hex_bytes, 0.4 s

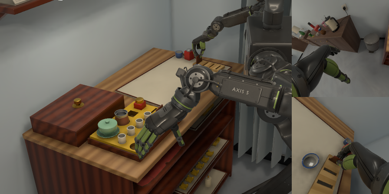R 240 889 2038, 0 100 1, -78 -1 62, 1, tips 15 40 124, 24 55 126, 6 56 125, -10 40 63, -21 39 58. L 3 652 894, 0 100 0, 98 0 21, 96, tips 15 12 123, 21 -106 124, 4 -106 125, -13 -107 122, -28 -104 102. Base. Camera 1750, -3 49 87, 100 6 0

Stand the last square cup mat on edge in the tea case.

81580353A800800800FFF8008008007FF7F37F58008008008027FE7C87FB8017EB800800800800800800000800800800800800800800800800800800800800800800800800800
